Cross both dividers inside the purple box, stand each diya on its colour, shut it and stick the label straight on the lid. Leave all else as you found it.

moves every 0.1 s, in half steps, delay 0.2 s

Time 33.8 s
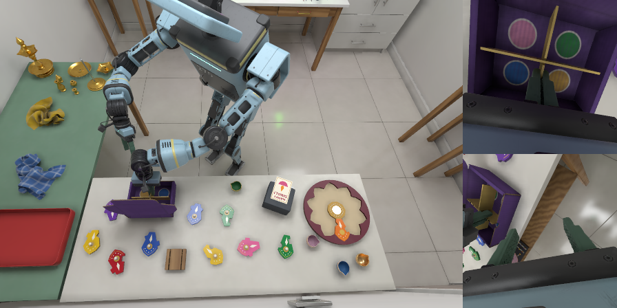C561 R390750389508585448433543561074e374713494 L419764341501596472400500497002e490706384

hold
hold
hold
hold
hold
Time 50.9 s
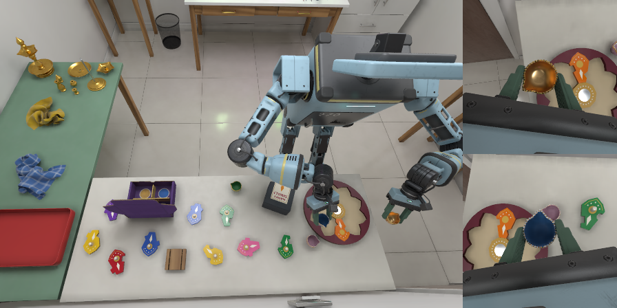C561 R599737307520584449407500463049e517703363 L671737307484584448405500530049e745707374

B499488495
B499486494
B499484493
B499482492
B499480491
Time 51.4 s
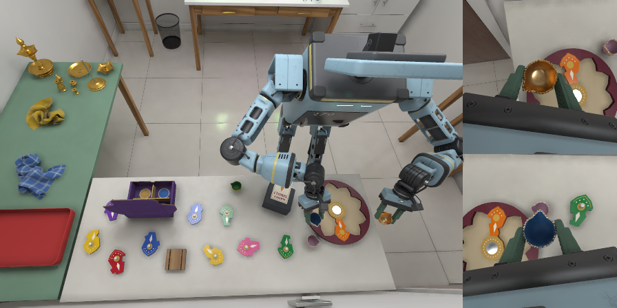C561 R590737308519584449406500465049e510703366 L662737307483584448405500531049e738707373

B499478490
B499476490
B498474489
B498472488
B498471487
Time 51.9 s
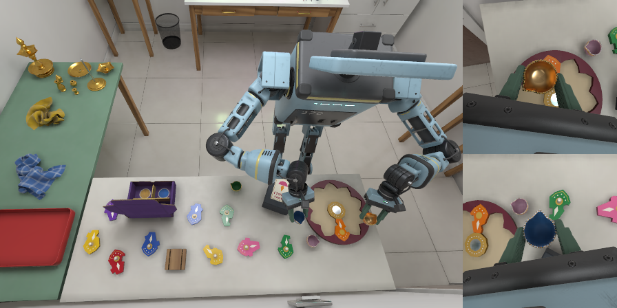C561 R573737310517584448405500468049e496703370 L645737307481584449406500535049e724707369

B498470487
R500500500 B498468487
B498466486
B497465485
B497465485
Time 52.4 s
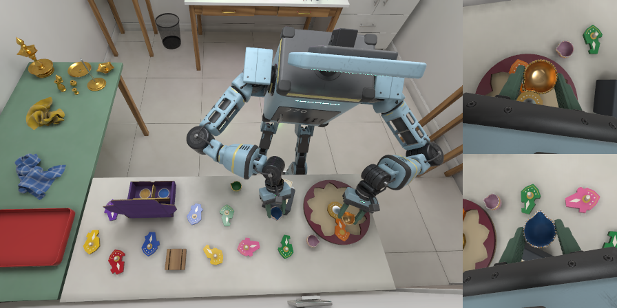C561 R551737314515584447404500473049e477703378 L622737307479584450408500539049e705707366

B497464485
B498462484
B498461483
B497461483
B497461483
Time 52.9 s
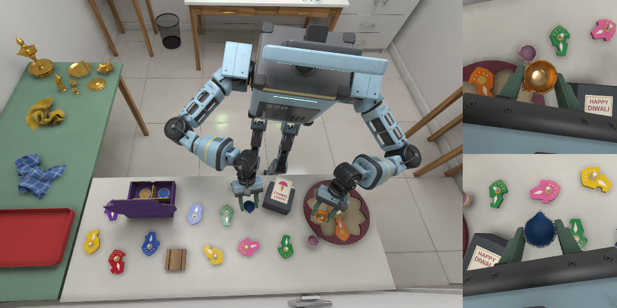C561 R523737320512584447402500479049e454703388 L595737309476584451411500545049e681707363

B497460483
B497459483
L498500500 B497459483
B497459482
B497460482
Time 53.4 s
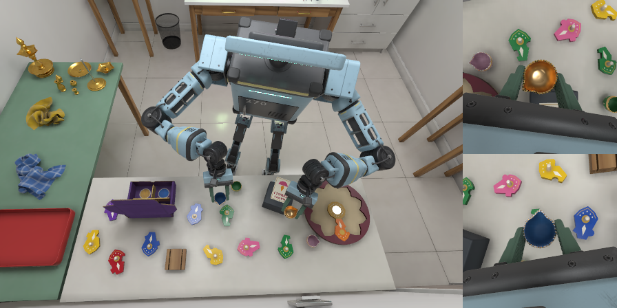C561 R494737329508584446401500485049e429703401 L565737313473584453414500550049e654707362

B497459483
B497460483
B497461483
B497461483
B497461484
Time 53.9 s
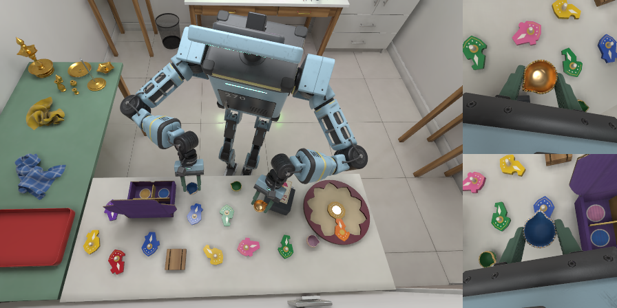C561 R465737340505584445400500492049e405703416 L534737320470584455417500556049e627707362

B498462484
B498462484
B497464485
B497466485
B498467485
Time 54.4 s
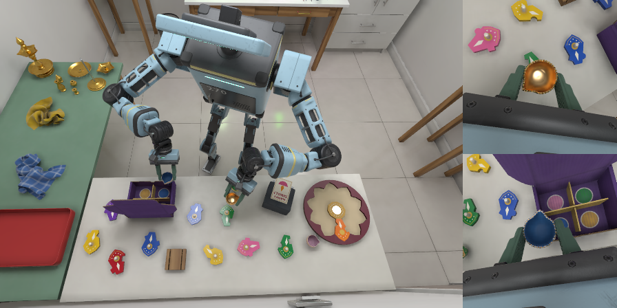C561 R438737352501584445400500498049e383703432 L506737327467584457421500561049e601707364

B498468486
B498469487
B498471488
B498472488
B498474489
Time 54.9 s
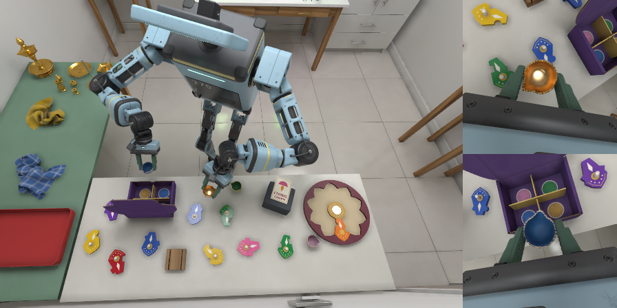C561 R416737363498584445400500503049e365703446 L483737335465584458424500565049e579707367

B498475490
B499478491
B499480491
B499481492
B499483493
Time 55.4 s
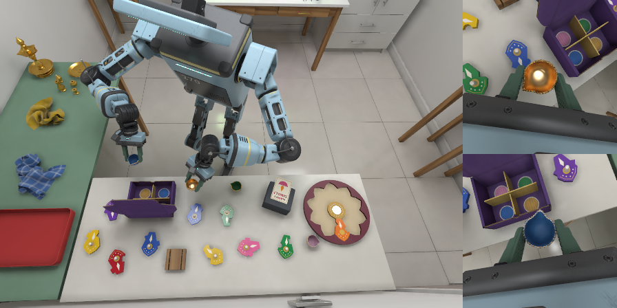C561 R400737372496584445400500507049e352703458 L466737342463584460427500568049e562707370

B499485494
B499488494
B499490495
B500492497
B500494498
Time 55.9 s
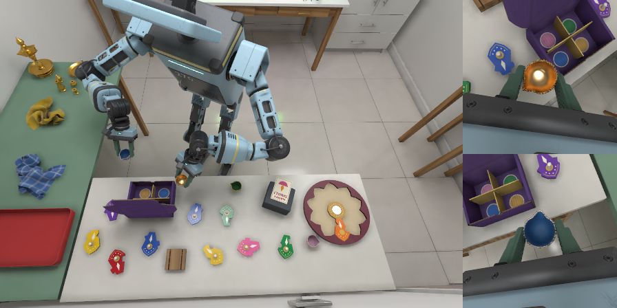C561 R390737379495584445400500509049e344703466 L455737346462584461428500570049e552707372

hold
B500499499
hold
hold
hold
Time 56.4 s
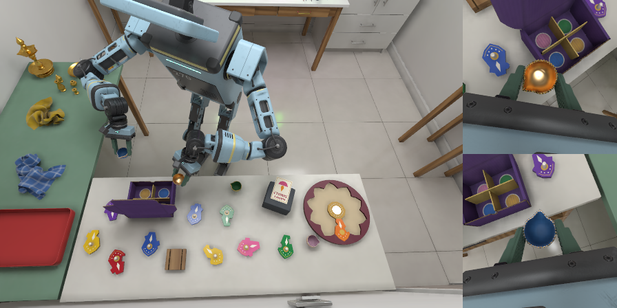C561 R388737380494584446401500510049e341703468 L453737347462584461429500570049e549707373

R485500506500496500500 L486502498500492500500
R469500514500492500500 L467506497500482500500
R450500521500488500500 L445510497499472498500
R440500524500486500500 L427512494499464498500
R447500520500486500500 L414514495499456498500
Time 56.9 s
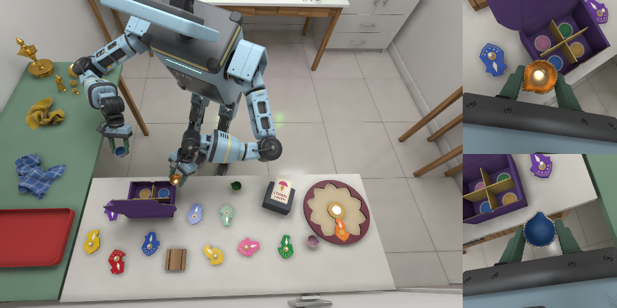C561 R384737382497584445400500506049e339702471 L448738347466584458423500564049e544709372

R461500516500490500500 L405518495499452498500
R480498508 L400520497500450500500
R492498502 L401522499500450500500
R500500500 L412522500499456503500
L421522500499462503500
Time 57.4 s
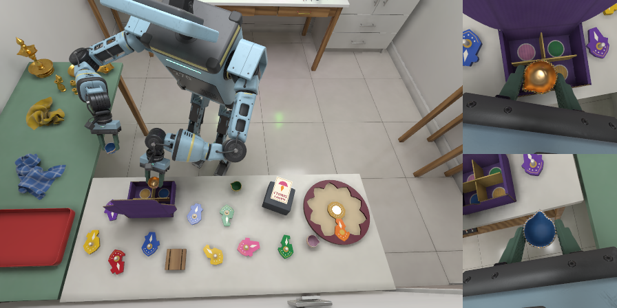C561 R373737386502584446400500497049e334699483 L423743346488585448403502526049e509713373

L442518501499472503500
L460512500499480503500
L481508498499490503500
L493502499
hold
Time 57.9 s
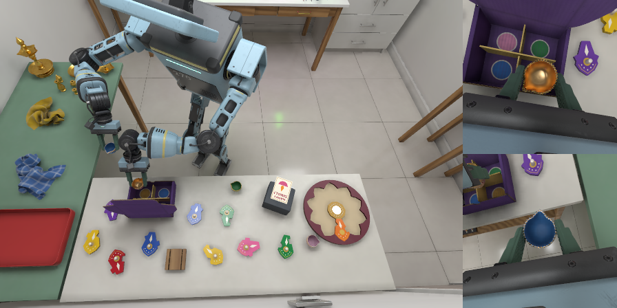C561 R373737386501584446400500497049e334699483 L407748346502584446400500498049e483711382

L500500500500500500500
L502502499
L504516494
L505532488500498500500
L505546488
L504554494
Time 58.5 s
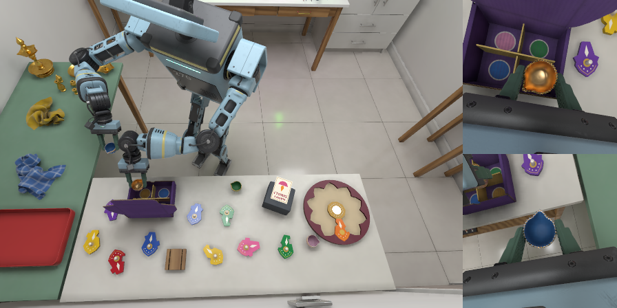C561 R373737386501584446400500497049e334699483 L407750345502584446400500497049e482711383

L501558497
L500558500
L498552501
L498542501
L500526500
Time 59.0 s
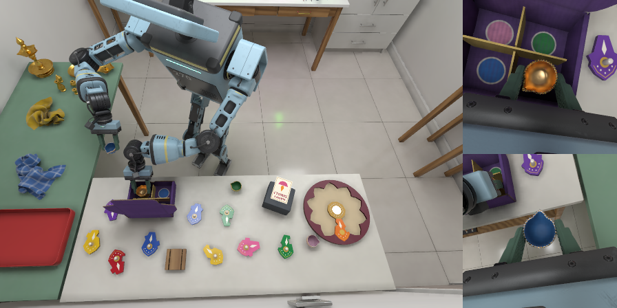C561 R373737386501584446400500497049e334699483 L408765343502584446400500496049e483716386

L500514500500500500510
L502506499500500500506
hold
hold
hold
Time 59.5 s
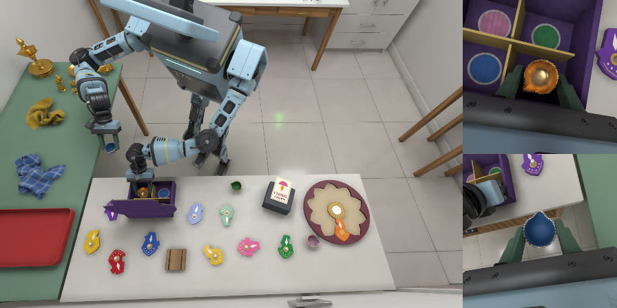C561 R373737386501584446400500497049e334699483 L408770343502584445400500496055e482718388

hold
hold
L500480500
R502500499 L500458500
R514502488 L500436500
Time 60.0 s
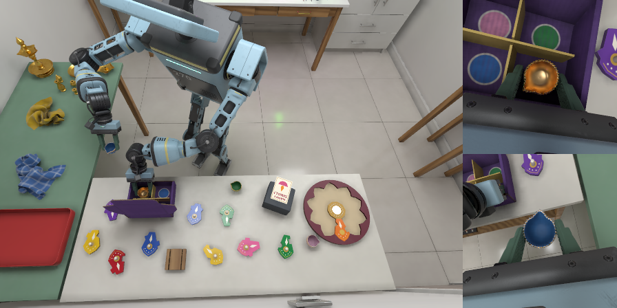C561 R373737386501584446400500497049e334699483 L408770343502584445400500496055e482718388

R532508475 L508426498
R553512459 L540432491
R572514447 L578452480
R587512437 L605472473500498500500
R596510433 L618486471500498500519
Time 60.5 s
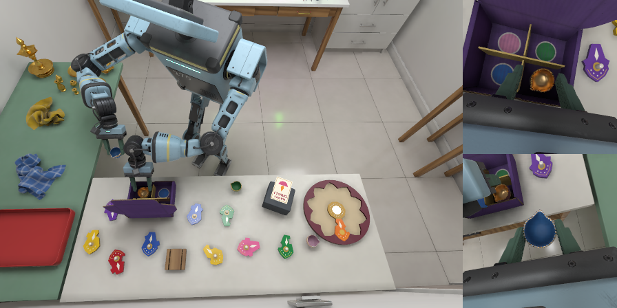C561 R382739379502584446400500497049e337701475 L413753342502584445400500497055e486714382

R600512433 L622492471
R601512435 L621492469497498499500
R598514436 L621494469
R595516436 L621494469500498500500
R587520437500498500500 L621494469500496500500
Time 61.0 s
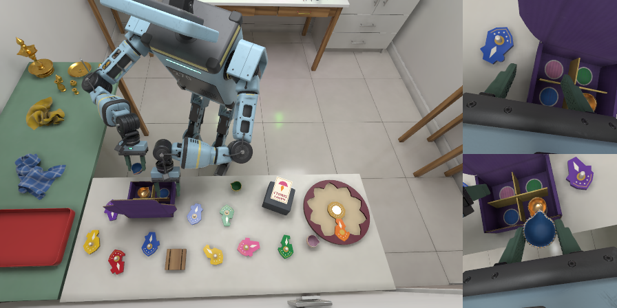C561 R408743362501584446400500498049e354706451 L445749334502583444400500495074e516717374

R577520445 L620496467
R559518456 L620500467500494500500
R541512470 L620500467498492501500
R520506485 L618502467498490501500
L621506465500490500500
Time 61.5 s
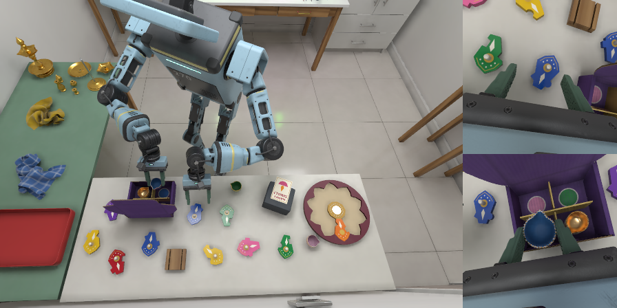C561 R428748347501584446400500497049e375707435 L478748326504583444400499491074e547714375

L620508466500488500500
L620508466498486501500
R500500500 L622508467500484500500
L622510467500484500500
L622510467500484500500
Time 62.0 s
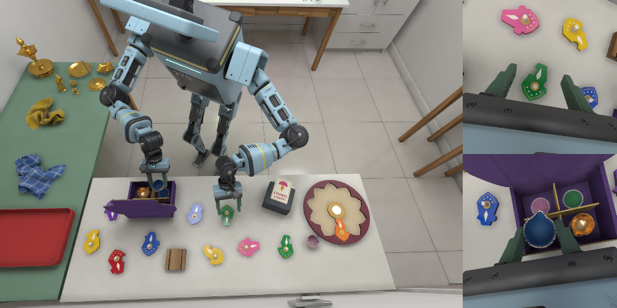C561 R430748346502584446400500497049e377707434 L511750317509582444402498480074e571705383

L623510468500484500500
L622508471500484500500
L622506471499484498500
L622506471501486497500
L622508471501486497500
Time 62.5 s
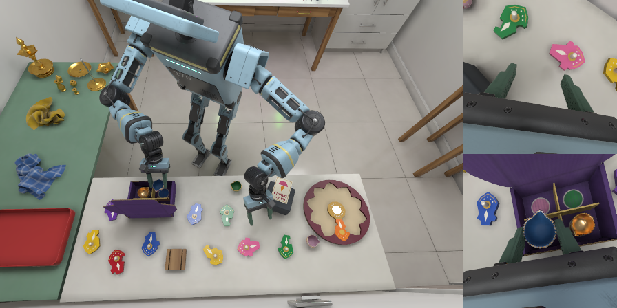C561 R430748346502584446400500497049e378707434 L544752308518582445406498466074e586693392

L622506471499484498500
L620506472499484498500
L617504474499486498500
L605504477501488497500
L581504483501490497500
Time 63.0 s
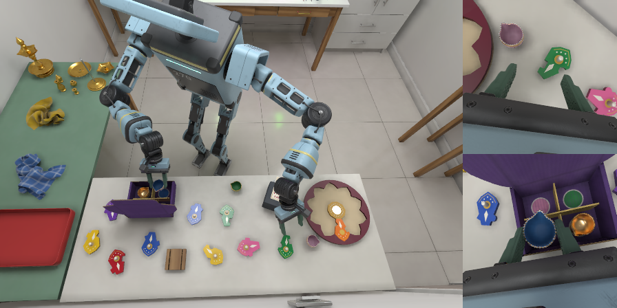C561 R430748346502584446400500497049e378707434 L577753301526582448412499453074e591686397

L552502487499492498500
L528500493
hold
hold
hold
